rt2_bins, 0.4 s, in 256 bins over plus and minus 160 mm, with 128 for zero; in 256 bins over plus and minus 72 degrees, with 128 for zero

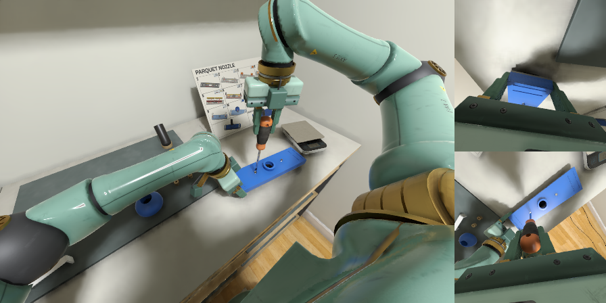R 391 -319 218, 0 0 -100, -52 -85 1, 31. L 400 -241 26, -7 -43 -90, 99 -15 0, 79. Base. Head -37 44. Camera 189 -49 449, 57 -43 -70, -60 -80 0

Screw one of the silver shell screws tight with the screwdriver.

0 128 130 128 128 129 213 204 128 128 128 128 128 128 94 128 128 128 128 128
